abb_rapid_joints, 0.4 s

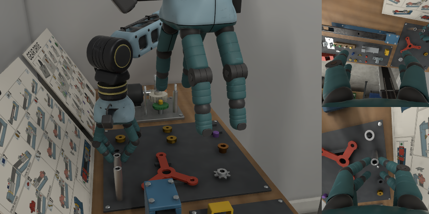R joints 49 14 -62 56 48 -80 54, 541 -123 927, 0 0 -100, 95 -31 0, 12, tips 19 -15 131, 19 13 132, -19 18 131, -19 -18 131. L joints 72 40 -70 98 -102 100 -35, 489 164 1156, 0 0 -100, 0 -100 0, 112, tips 19 66 131, 19 -66 131, -19 -66 131, -19 66 131. Torso joints 901. Base. Camera 627 473 1286, -28 -88 -39, -95 31 -2
T_ROB_R: MoveAbsJ [49.1,13.8,-61.7,55.8,48.5,-79.7,53.9], vmax, fine, tool0;
T_ROB_R: g_MoveTo 12.4;
T_ROB_R: Set_thumb [18.8,-15.3,130.9];
T_ROB_R: Set_index [18.6,13.2,132.2];
T_ROB_R: Set_middle [-18.6,18.0,131.3];
T_ROB_R: Set_ring [-18.6,-18.4,130.9];
T_ROB_L: MoveAbsJ [72.4,40.2,-69.9,98.3,-102.2,100.2,-35.3], vmax, fine, tool0;
T_ROB_L: g_MoveTo 111.7;
T_ROB_L: Set_thumb [18.6,66.1,131.0];
T_ROB_L: Set_index [18.6,-66.1,131.0];
T_ROB_L: Set_middle [-18.6,-66.1,131.0];
T_ROB_L: Set_ring [-18.6,66.2,131.0];
Set_torso [900.7];
Set_base [0.0,0.0,0.0];

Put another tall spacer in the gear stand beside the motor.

T_ROB_R: MoveAbsJ [48.9,19.3,-60.0,65.5,49.7,-84.9,55.8], vmax, fine, tool0;
T_ROB_R: g_MoveTo 0.0;
T_ROB_R: Set_thumb [18.6,-12.2,130.0];
T_ROB_R: Set_index [18.6,9.9,131.0];
T_ROB_R: Set_middle [-18.6,17.9,131.3];
T_ROB_R: Set_ring [-18.6,-18.3,131.0];
T_ROB_L: MoveAbsJ [72.4,40.2,-69.9,98.4,-102.2,100.2,-35.2], vmax, fine, tool0;
Set_base [-0.1,0.0,0.0];
